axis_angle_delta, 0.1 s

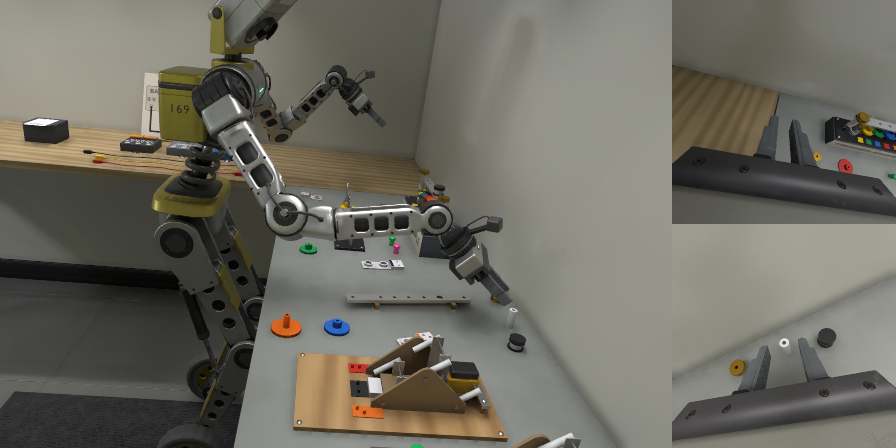R 660 -439 75, 74 -19 -64, -25 -97 0, 40. L 476 351 253, 79 3 -62, 3 -100 0, 17. Base. Camera 252 -1295 535, 6 93 -37, 99 -3 10

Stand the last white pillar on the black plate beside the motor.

right position: 0.8 -0.1 -0.9; gripper: 2.7
left position: 0.0 0.0 0.0
base: 0.0 0.0 0.0
